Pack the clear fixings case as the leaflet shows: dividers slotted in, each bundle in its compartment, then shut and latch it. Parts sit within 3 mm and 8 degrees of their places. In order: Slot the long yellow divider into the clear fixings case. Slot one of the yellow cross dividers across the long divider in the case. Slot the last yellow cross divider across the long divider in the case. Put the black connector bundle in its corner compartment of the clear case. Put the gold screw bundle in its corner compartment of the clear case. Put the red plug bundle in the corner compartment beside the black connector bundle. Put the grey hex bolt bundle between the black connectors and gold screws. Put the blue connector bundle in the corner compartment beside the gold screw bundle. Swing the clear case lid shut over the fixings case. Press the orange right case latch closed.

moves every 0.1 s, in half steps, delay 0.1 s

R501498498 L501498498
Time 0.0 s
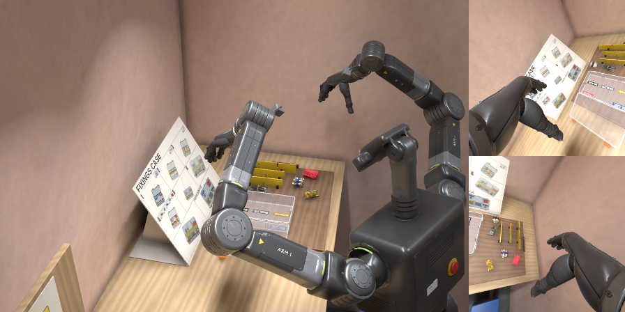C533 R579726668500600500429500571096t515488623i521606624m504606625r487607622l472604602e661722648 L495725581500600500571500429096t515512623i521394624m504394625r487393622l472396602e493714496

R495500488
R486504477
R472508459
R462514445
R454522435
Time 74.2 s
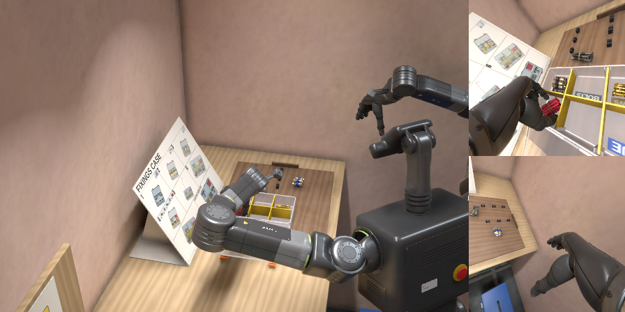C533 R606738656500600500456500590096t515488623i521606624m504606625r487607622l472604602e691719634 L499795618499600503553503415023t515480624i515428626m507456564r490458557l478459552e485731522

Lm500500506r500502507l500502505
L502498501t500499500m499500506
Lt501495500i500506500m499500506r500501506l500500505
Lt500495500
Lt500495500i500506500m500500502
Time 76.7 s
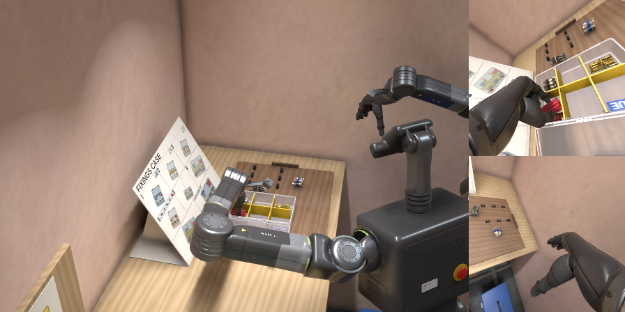C533 R606738656500600500456500590096t515488623i521606624m504606625r487607622l472604602e691719634 L499795618500600501498501400009t515472624i515438625m506456570r490459563l479460556e483735517

L502498499500536500500
L502498499500530500500
hold
hold
hold
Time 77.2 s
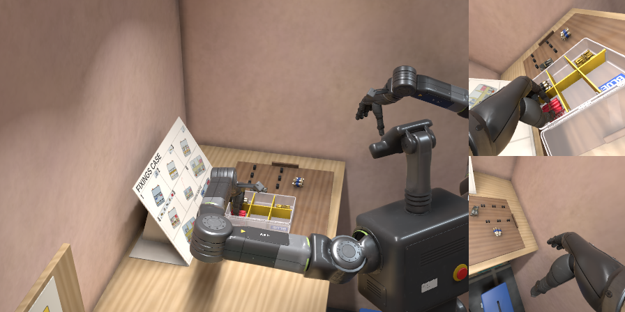C533 R606738656500600500456500590096t515488623i521606624m504606625r487607622l472604602e691719634 L499795618500600500475500403009t515472624i515438625m506456570r490459563l479460556e483737518

hold
hold
L501500498
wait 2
Lr500500499
Lt500499500i500501500
Lt500501500i500499500r500500501
Lt500502500i500499500r500500501
Lt500502500i500498500
Lt500502500i500497500
Lt500502500
hold
Li499497500
Li499496500
L502494499t500503500
L502476499i499495501
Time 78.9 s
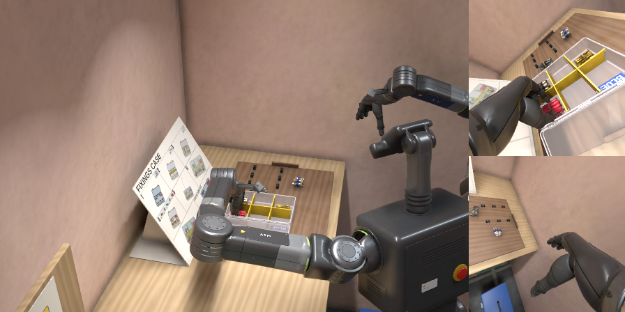C533 R606738656500600500456500590096t515488623i521606624m504606625r487607622l472604602e691719634 L499795618500600500475500403012t515473624i515437624m506456570r490459563l479460556e483737518

L503456503t500506500i499492501
L507440512500502500500i499493500m500500502r500500502l500500502
L517434528500506500500t500502500i500496500
L530446555502508501500m500500502r500500502e514466560
L543462581502512501500m500500502l500500501
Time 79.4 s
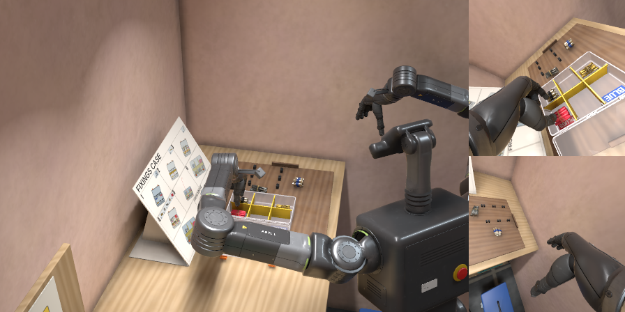C533 R606738656500600500456500590096t515488623i521606624m504606625r487607622l472604602e691719634 L502782624500600501472501404022t515479624i515428625m506456571r490460565l478460558e485732524

L550476594502514501500m500500502r500500501
L551490596502514499500m500500502
L547500589504514499500l501501501
L544506579504512499500m500500501e532504582
L535508560504508499500
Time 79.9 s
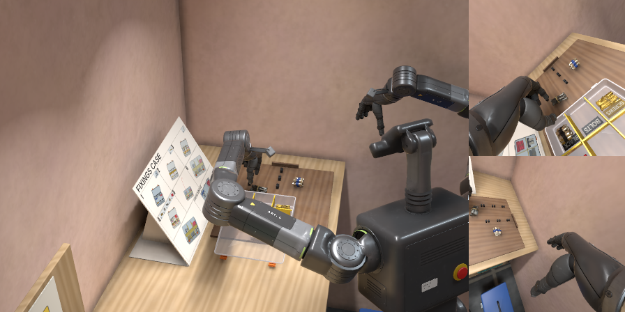C533 R606738656500600500456500590096t515488623i521606624m504606625r487607622l472604602e691719634 L516780650501600502459503409022t515479624i515427625m506457574r490460566l479461559e492730549

L523504542502506501500
L511502520
hold
hold
hold
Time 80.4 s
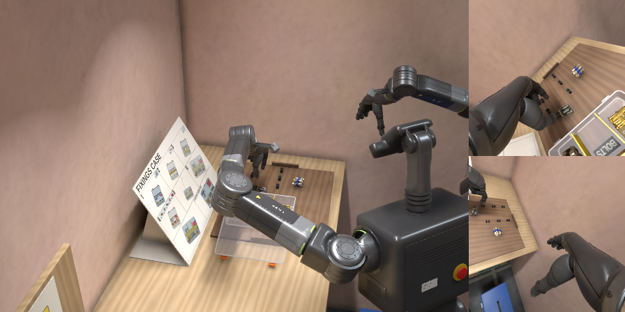C533 R607738656500600500456500590096t515488623i521606624m504606625r487607622l472604602e691719634 L518781654501600503458503409022t515479624i515427625m506457574r490460566l479461559e495731555

hold
hold
L501496498
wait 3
L498514499
L498530499
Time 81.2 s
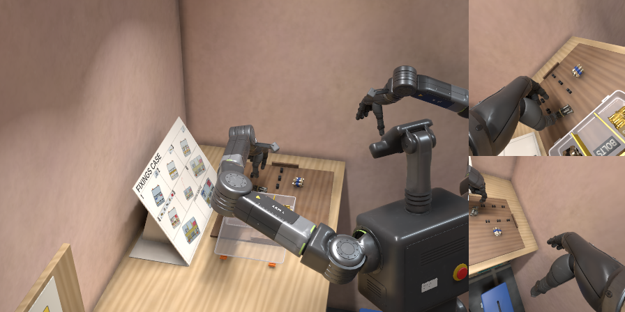C533 R607738656500600500456500590096t515488623i521606624m504606625r487607622l472604602e691719634 L518781654501600503458503409022t515479624i515427625m506457574r490460566l479461559e495732555

L499546498
L499552498500498500500
L499552498
L501546498e499518504
L502538499e500516506
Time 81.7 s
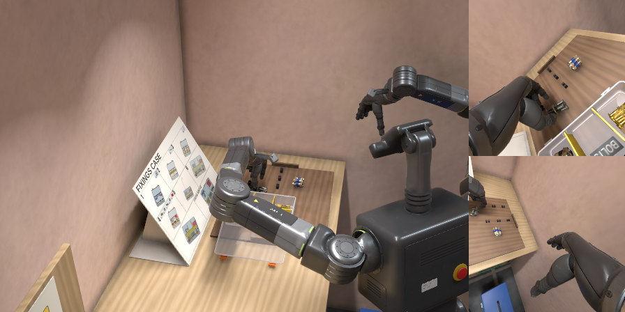C533 R606738656500600500456500590096t515488623i521606624m504606625r487607622l472604602e691719634 L517794654501600503459503409022t515479624i515427625m506457574r490460566l479461559e494737555

L502530499e501512504
L501516498
L501504498
hold
Lt500497500i500503500
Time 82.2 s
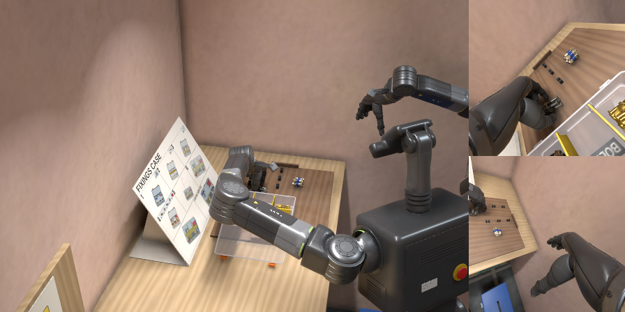C533 R607738656500600500456500590096t515488623i521606624m504606625r487607622l472604602e691719634 L517800654501600503459503409022t515479624i515427625m506457574r490460566l479461559e494739556

Lt500495500i500505500
Li500505500
Lt500496500i500505500
Lt500496500i500505500
Lt500496500i500505500
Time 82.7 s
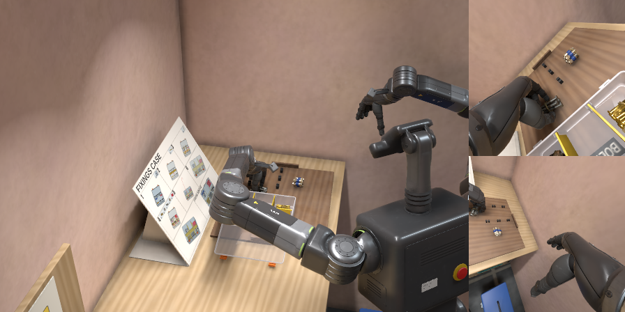C533 R607738656500600500456500590096t515488623i521606624m504606625r487607622l472604602e691719634 L517800654501600503459503409013t515473624i515434626m506457574r490460566l479461559e494739556

Lt500499499i500502499
Lt501495499i501506498m500500499r500500499l500500499
Lt501491498i502510497m500500497r500500497l500500497
Lt501490498l501500497
Li501509498m500500497r500500497
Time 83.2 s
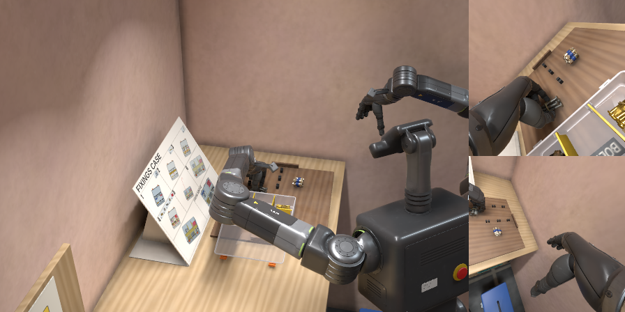C533 R607738656500600500456500590096t515488623i521606624m504606625r487607622l472604602e691719634 L517800654501600503459503409012t515472624i516435625m506457572r490460563l479461557e494739556

Lm500500497r500500497l501499498
Lm500500497l500500498
Lm500500497r500500497l500500498
L501494498m500500497l500500498
L501478498m500500497r500499497l500499498
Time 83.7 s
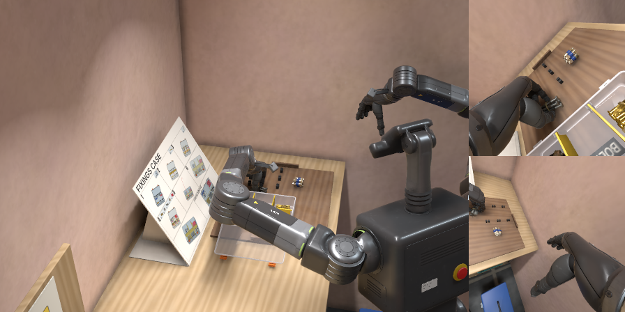C533 R607738656500600500456500590096t515488623i521606624m504606625r487607622l472604602e691719634 L517800654501600503459503409012t515473624i515436625m507456567r490460559l479461554e494739556

L501458498
L501438498t501490498m500500497r500499498l500499498
L501430498
L502438499e507474498
L502454499m500499499r499499499l500499499e506480500
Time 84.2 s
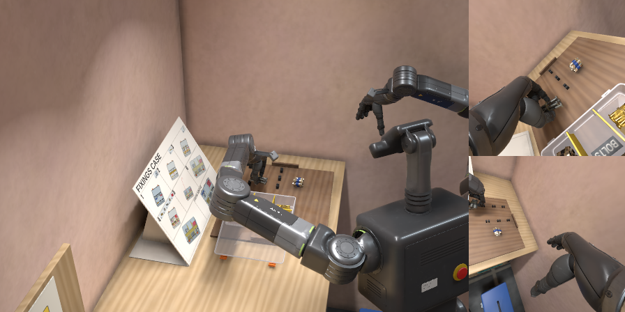C533 R607738656500600500456500590096t515488623i521606624m504606625r487607622l472604602e691719634 L517785654501600503459503409011t515472624i515435625m507456563r490459557l478459551e494733555

L501476498e505488504
L500490500
hold
L501496498
L502496494500502500500
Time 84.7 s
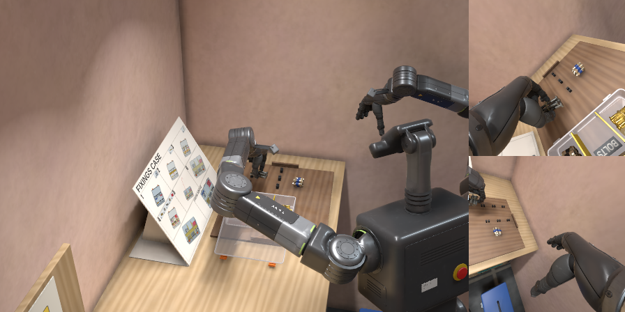C533 R607738656500600500456500590096t515488623i521606624m504606625r487607622l472604602e691719634 L517783654501600503459503409012t515472624i515435625m507455562r490458556l478458551e495732555

L504494480502512501500
L504494464502524499500
L505496454501530498500
L506498450500534500500
L507498448500536500500
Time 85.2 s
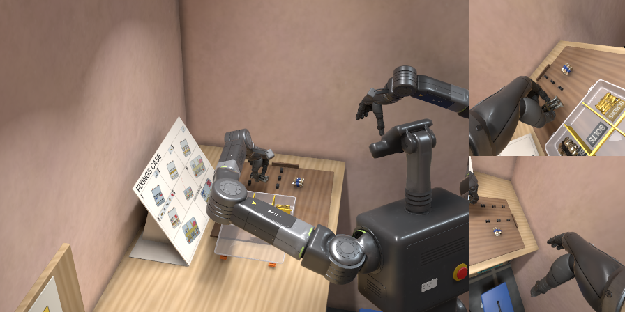C533 R606738656500600500456500590096t515488623i521606624m504606625r487607622l472604602e691719634 L518782646502600503441504419012t515472624i515435625m507455562r490458556l478458551e491735549

L507502448498534499500
L507504448498534499500e489512480
L508506450500534500500e490512483
L507506454500530500500e492510485
L507506462498526499500
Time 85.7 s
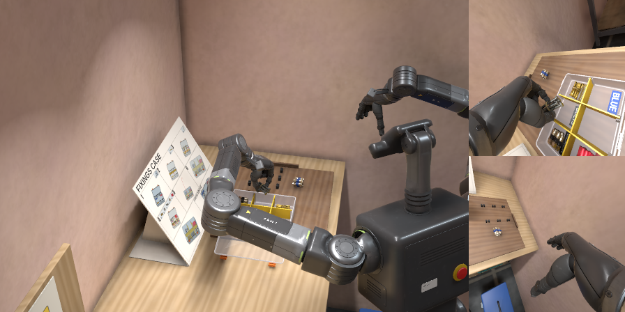C533 R606738656500600500456500590096t515488623i521606624m504606625r487607622l472604602e691719634 L520784633503600503419504441012t515472624i515435625m507455562r490458556l478458551e488739543

L502504478
L502498492500504500500
L502496499
hold
hold
hold
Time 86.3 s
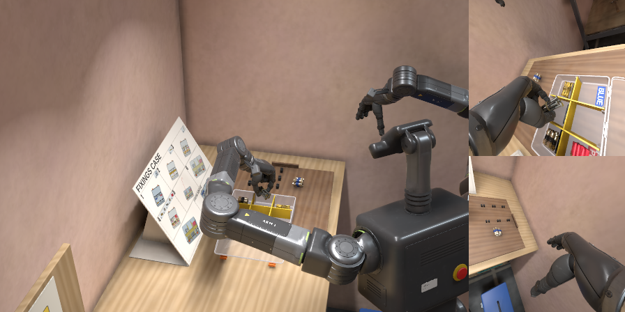C533 R606738656500600500456500590096t515488623i521606624m504606625r487607622l472604602e691719634 L520785630503600502416504446012t515472624i515435625m507455562r490458556l478458551e487739542

L501512498
L501526498
L501536498
L500536500
L501534498
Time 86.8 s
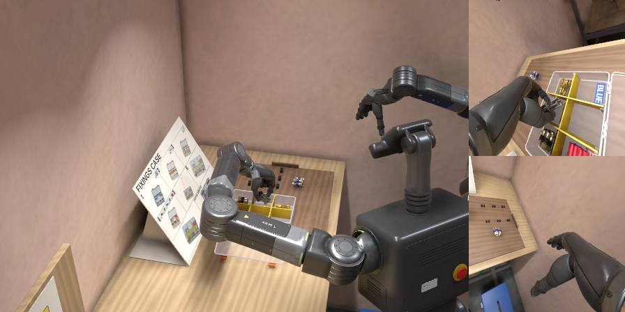C533 R606738656500600500456500590096t515488623i521606624m504606625r487607622l472604602e691719634 L520792630503600502416504446012t515472624i515435625m507455562r490458556l478458551e487743543

L501530498
L501526498e501506504
L501522498t501493498i501507498r500499500
L502512499t500498499i500502499
Lt500501500i500499500r500501500
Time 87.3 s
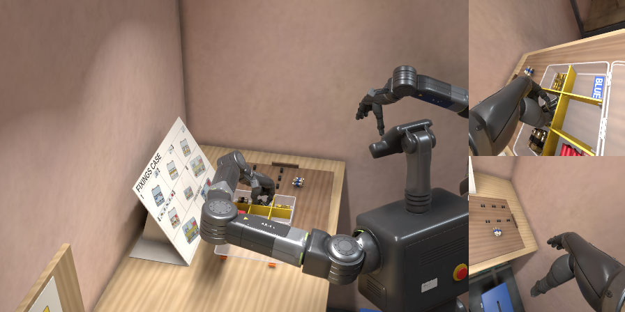C533 R606738656500600500456500590096t515488623i521606624m504606625r487607622l472604602e691719634 L520799630503600502416504446013t515473624i515435625m507455562r490457556l478458550e487745543

Lt500501500i500499500r500501500
L501496498t500501500i500499500
L501492498
L501488498
L501486498m500500501l500500501
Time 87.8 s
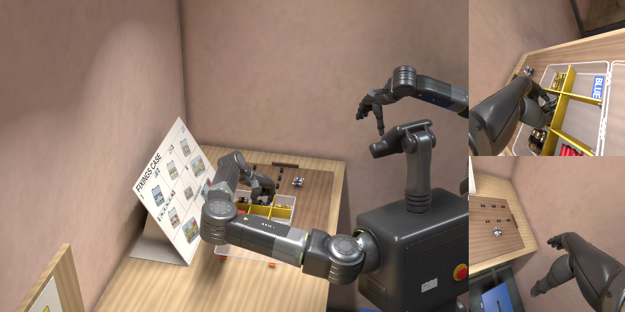C533 R606738656500600500456500590096t515488623i521606624m504606625r487607622l472604602e691719634 L520798630503600502416504446015t515474624i515433625m507455562r490458556l478458550e487745543

L501488498m500501505r500502503l500501503
L500492500i500499500m500501506r500501506l501503504
Lm500501508l501501504
Lr500500503l501500502
Lm499500505r500500502l500500502
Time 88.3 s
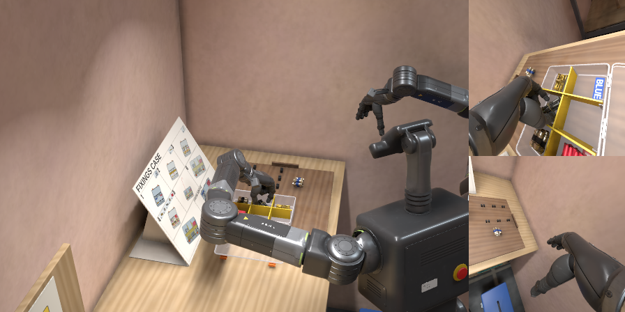C533 R606738656500600500456500590096t515488623i521606624m504606625r487607622l472604602e691719634 L520797630503600502416504446014t515474624i515432625m507457571r490460562l478460555e487744543

Lt500498500i500502500r500500504l500501504
Lt500495500i500504500
Li500504500
Lt500496500i500505500
Lt500496500i500505500
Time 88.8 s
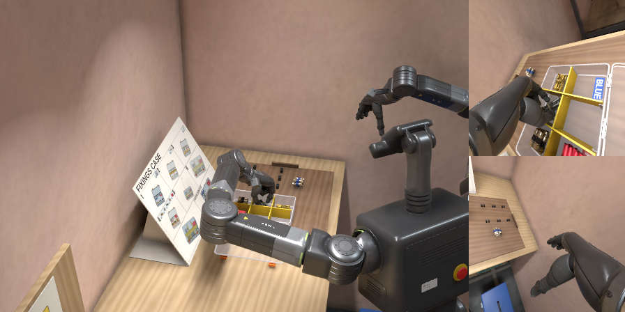C533 R606738656500600500456500590096t515488623i521606624m504606625r487607622l472604602e691719634 L520797630503600502416504446008t515470624i515436625m506457574r490460566l478461559e487744543

Lt500501500i500505500
Lt500498499i500503499
Lt500497499m500500498r500500498l501499499
Lt501494499i501503499r500500497l501499498
Lm500500497
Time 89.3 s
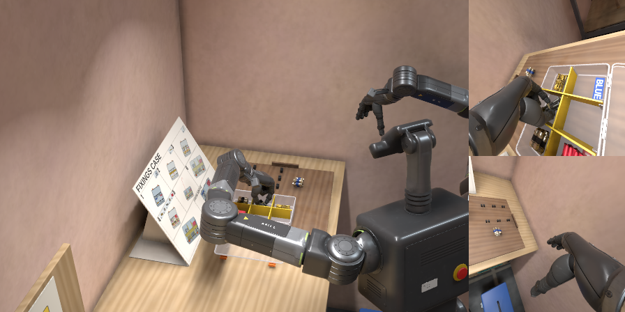C533 R606738656500600500456500590096t515488623i521606624m504606625r487607622l472604602e691719634 L520797630503600502416504446006t515469624i516439625m506457572r490460564l479460558e487744543

Lt500495499m500500497r500500498l500500498
Lt500496499i500504499
L502498499500498500500
L502498499500486500500
L502498499500474500500
L501498498498466499500
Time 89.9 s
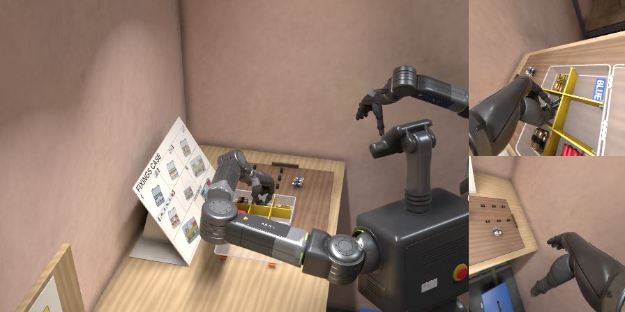C533 R606738656500600500456500590096t515488623i521606624m504606625r487607622l472604602e691719634 L520797630503600502420503441006t515469624i516439625m506457570r490460562l479460556e486743541

L501498498498464499500
L501498498499464502500e498480485
L501498498499466502500
L501498498499466502500
L502498499500464500500e502476492
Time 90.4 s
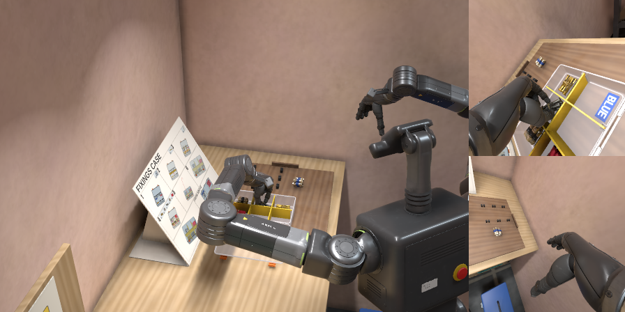C533 R607738656500600500456500590096t515488623i521606624m504606625r487607622l472604602e691719634 L520797630501600501445502417006t514468624i516439625m506457570r490460562l479460556e485739536

L502498499500464500500
L501498498499464502500t502496499i500503499r500499499
L500498500498464501500
L500498500498466501500
L501498498500466500500e511468505
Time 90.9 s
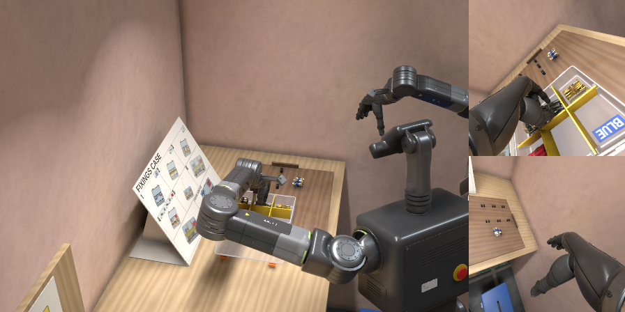C533 R607738656500600500456500590096t515488623i521606624m504606625r487607622l472604602e691719634 L520796630500600500474500403006t514468624i515439625m506457570r490459562l478460556e487732535

L502498499500466500500
L502498501500478500500
hold
L501498498
hold
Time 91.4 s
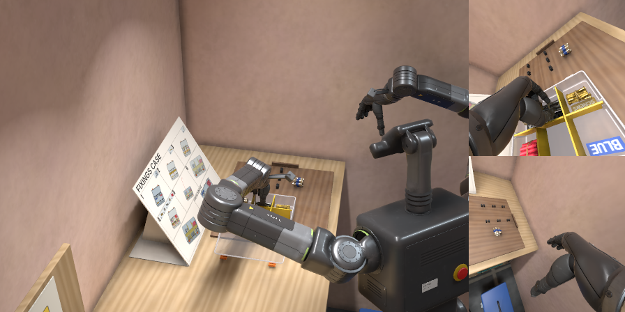C533 R607738656500600500456500590096t515488623i521606624m504606625r487607622l472604602e691719634 L520796630500600501490501401005t515468624i516439625m506457570r490459561l478460556e488728535

hold
Ri499500500m500493500r500499500
Ri497500500m500467494r500480501l501492504
Ri495500500m501445473r501448487l503463506
Rm502451457r502438457l507439486
Ri497500500m502474462r502460448l506448460
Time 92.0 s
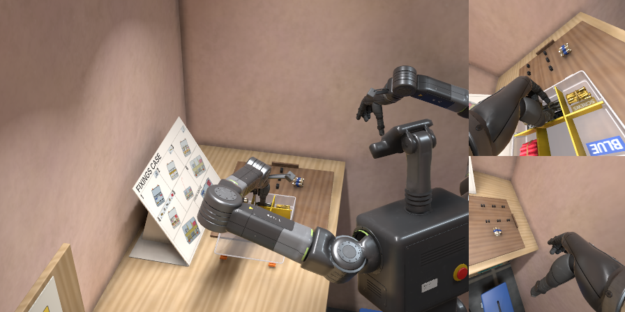C533 R606738656500600500456500590079t515488623i517605624m505558608r488565615l474577609e691719634 L520796630500600501490501401005t515468624i515439625m506457570r490459561l478460556e488728535

Rr502488463l504476456
Rm500498493r501499488l500497472
Rm500500495r500500498l500500492
R499500498t500502501i500493502m500500496r500500497l500500496
R485510500500492500500t500508501i500488501
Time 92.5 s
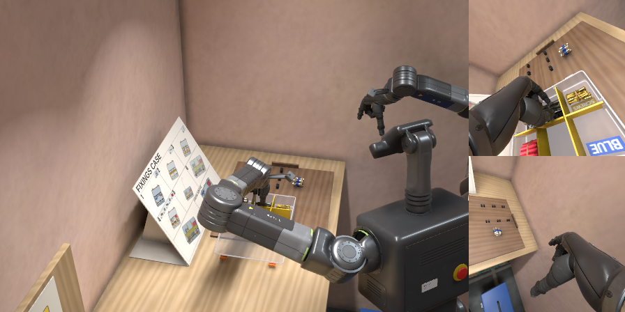C533 R606738656500600500456500590072t515488623i515605624m506544576r490540569l479538562e691719634 L520796630500600501490501401005t515468624i515439625m506457570r490459561l478460556e488728535

R468524501500484500500t500512501i500485501 Lt502497500i500502500
R451540504500476500500t500513501i500489500 L500500500t501499500i500501500
R436550506501470502500i500489500 Lt500501500i500499500
R429556508501468502500i500488500 Lt500501500
R425558507501466502500t500503498i500489500 L501496498t500502500i500497500
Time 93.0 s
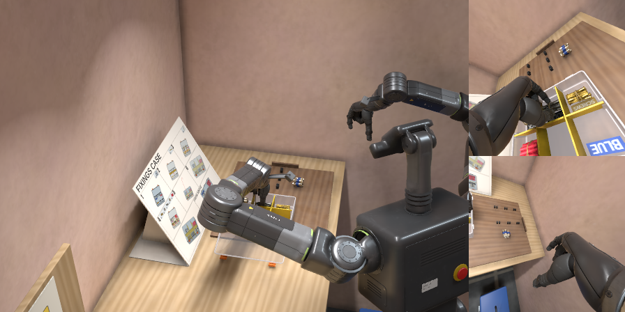C533 R593749658500600500437500578044t515504625i515581626m506543575r490540566l478539560e684724638 L520796631500600501490501401007t515470624i516439625m506457570r490459561l478460556e488728535

R423560507501464502500t500508499i500495500 L501478498t500502500
R425560507501464502500t500511500i500498500 L502454499i499496500
R425560507501464502500t500511500i500499500 L503432497499502502500m500500501r500500501l500500501
R426558505503464503500t500508500i501489498m500500499r500501499l501501499 L505422491498506501500m500500502r500500502l500500502
R426558505503464503500t500499500i500499500r500501500l501500500 L506410485500516500500i500499500m500500502r500501503
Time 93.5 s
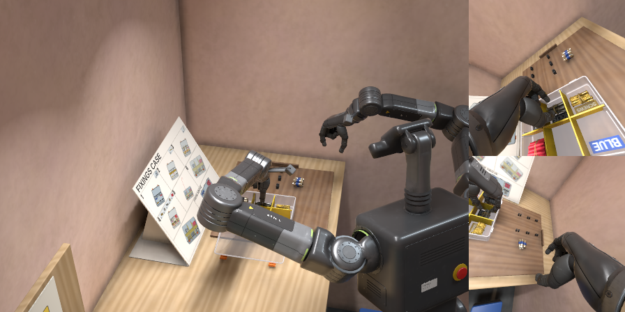C533 R572765660499600500415499553027t515517624i516573625m506543574r490540566l479539559e671734644 L520784630500600500488500401010t515471624i515435625m506457571r490459563l478460557e488725533

R425560507501464502500t499500500i500501500e441536510 L509402478500526500500t500501500m500500502r500501503l500500502e502484480
R429556508501466502500t500501500i499505501m500500501l500500501 L511398470500534500500m500500502r500500502e503484482
R436550506501470502500t500503500 L513396468500536500500m500500502r500500501e503486484
R451538504501476502500 L516398467500538500500r500500501e504486493
R468524503501484502500e469510499 L515402469498538499500l501501501e504486499
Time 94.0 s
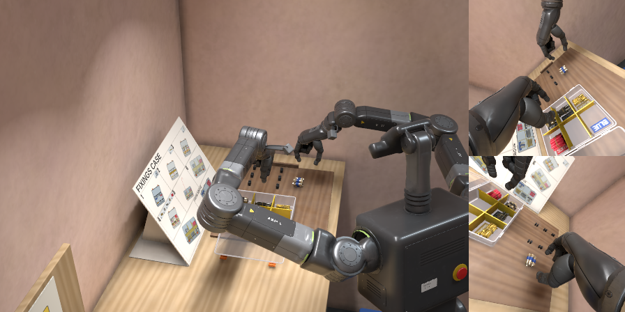C533 R554779662498600501404498527026t515518624i515575626m506543575r490541566l479539560e656743645 L522758623500600501459501409012t515472624i515434625m506457573r490460566l478460559e489721527

R485512502e486500498 L513408468498538499500e508486507
R496502501501498502500e496498499 L513412470498536499500e509484511
L511428476500528500500e509484511
L511450484500520500500
L507476492
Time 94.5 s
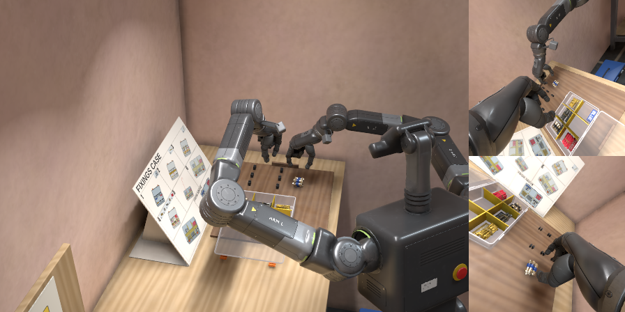C533 R552781663497600501403496523026t515518624i515575626m506543575r490541566l479539560e654742645 L525740616500600501437500422012t515472624i515434625m506457574r490460566l479461560e491717529

L503492497498504499500
hold
L502498499500500500500
R504500499
R504516499500502500500
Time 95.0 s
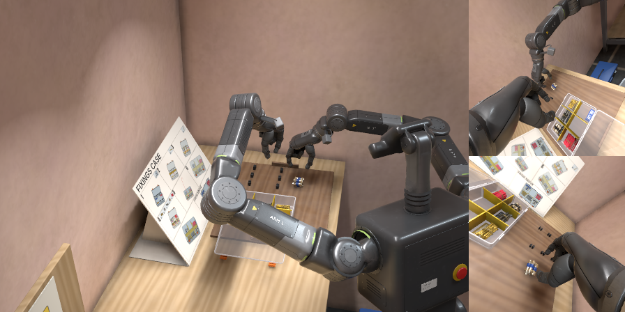C533 R552781663497600501403496524026t515518624i515575626m506543575r490541566l479539560e654742645 L525738616500600500434500425012t515472624i515434625m506457574r490460566l479461560e491717529

R504534499500506500500
R502544499
R502546499
R502542499
R502534499
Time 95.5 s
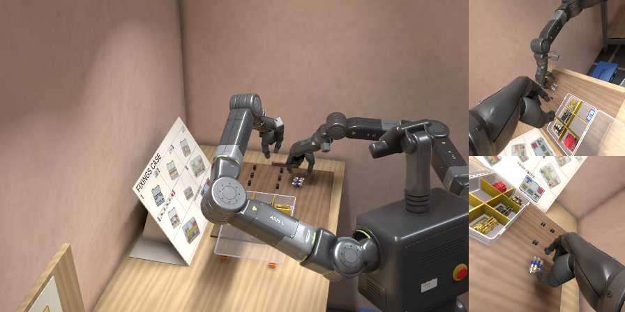C533 R552792663497600501404496526026t515518624i515575626m506543575r490541566l479539560e655747646 L525738616500600500435500424012t515472624i515434625m506457574r490460566l479461560e491717529

R502520499
R502506499500502500500
hold
Rt500503500i500496500
Rt500505500i500494500
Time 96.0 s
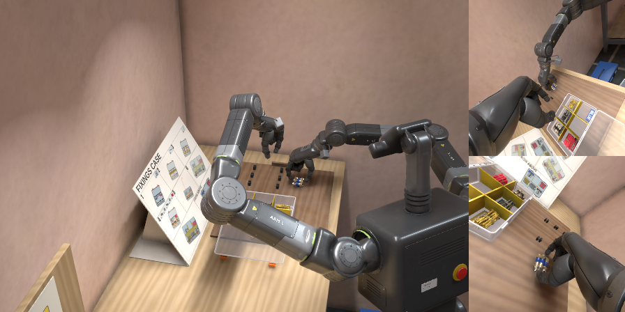C533 R552795663497600501404497527025t515519624i515574626m506543575r490541566l479539560e655749646 L525738616500600500435500424012t515472624i515434625m506457574r490460566l479461560e491717529

Rt500505500i500494500
Rt500505500i500493500
Rt500504500i500493500
Rt500503499i500495499m500500499r500500499l500500499
Rt500508498i501492497m500500497r500500497l500500498
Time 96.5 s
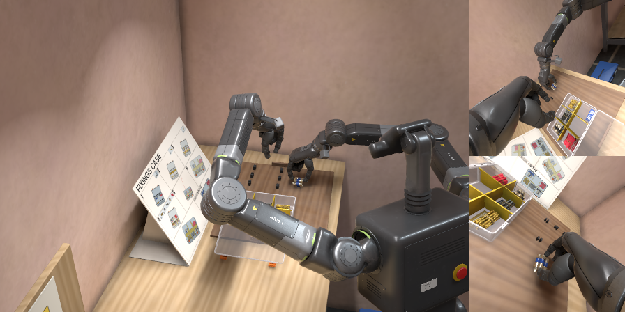C533 R552795663497600501404497527018t515523625i515569626m506543575r490541566l479539560e655749646 L525738616500600500435500424012t515472624i515434625m506457574r490460566l479461560e491717529

Rt501511498i502490497l501500497
Rt501511498m500500497r500500497
Rt501512498i501490498m500500497r500500497l501500497
Rm500500497
Rm500500497r500500497l500500498
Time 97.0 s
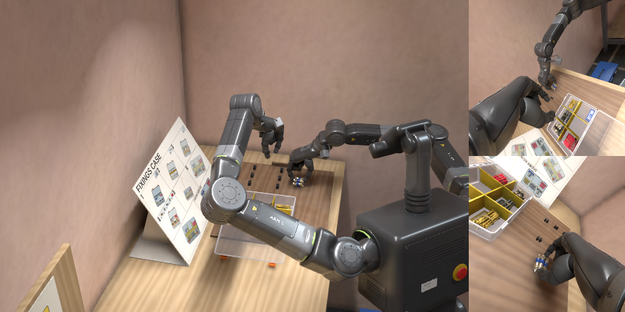C533 R552795663497600501404497527017t515524624i515568626m506543570r490540562l479539556e655749646 L525738616500600500435500424012t515472624i515434625m506457574r490460566l479461560e491717529

R502494499i501489497m500500497r500500497l500500498
R502480499
R502460499t500510497m500500497r499501497l500501498
R502442501
R502436499
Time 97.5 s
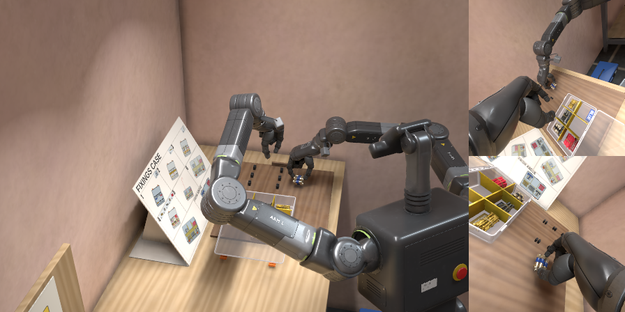C533 R552790663497600501404497527017t515524624i515568625m506544565r490541558l479540553e655745646 L525738616500600500435500424012t515472624i515434625m506457574r490460566l479461560e491717529

R502444499m500501498r500501499l500501499
R502458499
R502476499
Rt501511498m500501499r500501499l500501499
hold
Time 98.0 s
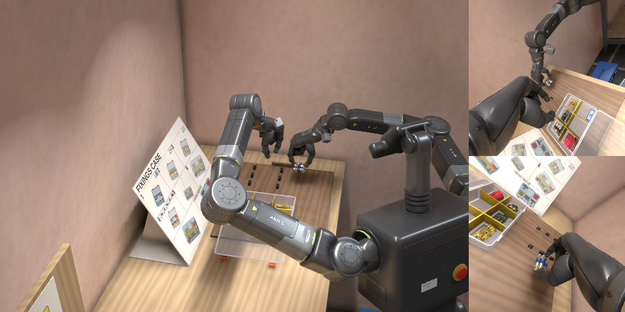C533 R552780663497600501404497527018t515524624i515568625m506545562r490542556l478542551e654742645 L525738616500600500435500424012t515472624i515434625m506457574r490460566l479461560e491717529

hold
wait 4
R497494482
R490490464500498500500
R482488441
R476488426500498500500
